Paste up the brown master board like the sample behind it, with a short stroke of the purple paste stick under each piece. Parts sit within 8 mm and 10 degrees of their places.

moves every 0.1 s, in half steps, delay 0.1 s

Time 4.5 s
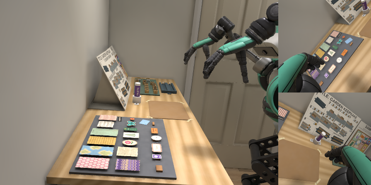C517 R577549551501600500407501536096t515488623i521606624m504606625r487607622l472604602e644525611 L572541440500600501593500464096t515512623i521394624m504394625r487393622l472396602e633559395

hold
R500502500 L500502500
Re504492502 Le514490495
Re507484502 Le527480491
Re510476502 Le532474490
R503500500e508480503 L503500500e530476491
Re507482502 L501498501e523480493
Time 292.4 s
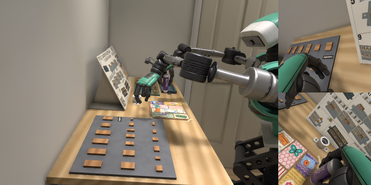C517 R544587581506600499401506484025t515525625i524565626m506564625r490543558l478541553e643545617 L511593523500600500577500563029t515475625i524431626m506431625r490460566l479461559e552538457

R504498475m500498500
R504500483t501511498i499493499m500497499r500500499
Ri498492498l500501499
R500498497t501510498r500500498
Rt501508498i499494498
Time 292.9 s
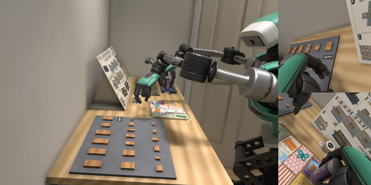C517 R545587576506600499402506484024t515526625i524565626m506564625r490543557l478542552e642544617 L511593523500600500577500563029t515475625i524431626m506431625r490460566l479461559e552538457

Rt501507498m500498499r500500499
Rt501506499i500495499m500499500r500500501l501499501
R500500497t501508499r500499502 L502500496 B501499500
R500500492t501512498i499493498m500497499r500500501 L500500492 B501496500
R501500486t501511498r500500499l500500499 L499500487 B502494500
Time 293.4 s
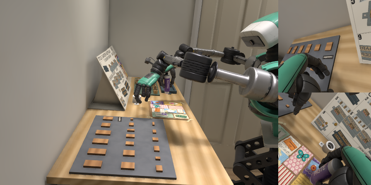C517 R545587576506600499402506483025t515525625i524566626m506564625r490542558l479541552e642544618 L511593523500600500577500563029t515475625i524431626m506431625r490460566l479461559e552538457

R501498483t501508498i499494498 L501498483 B503492500
R500498479t501506499m500498500 L500498479 B505490500
R500500473t501505499i499496499m500499500r500500501l500500501 L497500473 B505488500
R498500472t501505499r500500502l501500502 L498500472 B505487500
R500498470t501505499r500499503l501499503 L500498470 B505486500
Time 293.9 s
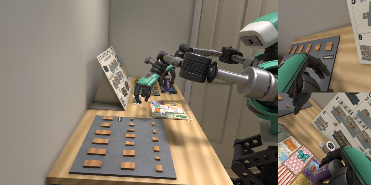C517 R545587576506600499402506484025t515525625i524565626m506564626r490542557l478541552e640544621 L511594523500600500577500563029t515475625i524431626m506431625r490460566l479461559e552538457

R501496469r500499503 L500498470 B506486500
R500498470 L500500470e501492477 B506486501
R498500472t501506499 L498500472 B505487501
R498500474 L498498474 B504488500
R501498477r500500499e493490495 L501498477 B504490500
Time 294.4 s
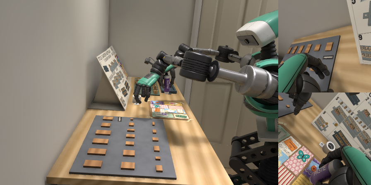C517 R545587576506600499402506483025t515525625i524565626m506564626r490541561l479540555e636543628 L511594523500600500577500563029t515475625i524431626m506431625r490460566l479461559e552537457

R502496482 L502498482 B504492500
R499498487 L499500487 B503494500
R499500493
L502500496
L503498497
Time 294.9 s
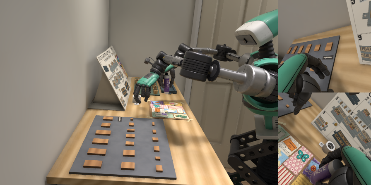C517 R544587576506600499402506483025t515525625i524565626m506564626r490541560l479540555e634542630 L510594523500600500577500563029t515475625i524431626m506431625r490460566l479461559e552537457

hold
hold
R500500500
hold
hold
